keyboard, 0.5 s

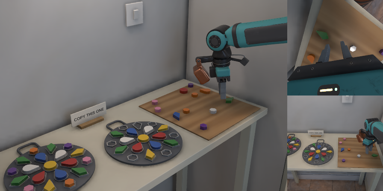R 299 539 1167, 11 99 -1, -8 0 -100, 35. Camera 597, -1 42 91, 100 2 0

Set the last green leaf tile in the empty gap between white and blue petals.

> d20 f7 w15 q12 l1
